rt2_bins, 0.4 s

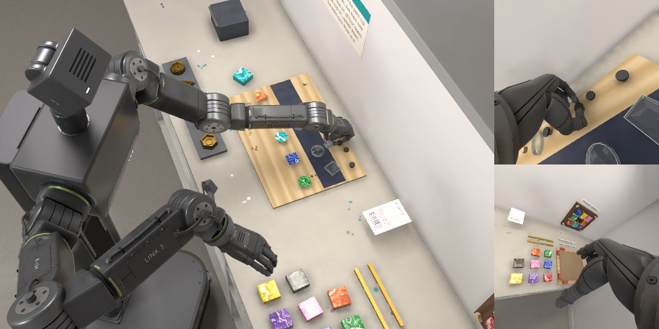R 473 -166 449, 0 0 -100, 100 0 0, 81, tips 13 -10 103, 18 89 104, 3 90 105, -11 90 102, -24 88 86. L 614 443 18, 0 0 -100, -80 -60 0, 6, tips 15 -25 90, 15 -50 92, 5 -36 57, -8 -34 51, -18 -34 46. Base. Camera 598 -602 1531, -14 51 -85, 97 24 -2

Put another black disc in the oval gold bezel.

0 128 128 128 128 128 128 0 128 128 128 128 128 128 128 128 128 128 128 128 128 128 128 127 127 136 128 128 128 255 128 128 128 128 128 128 128 127 128 127 127 127 128 128 128 128 128 128
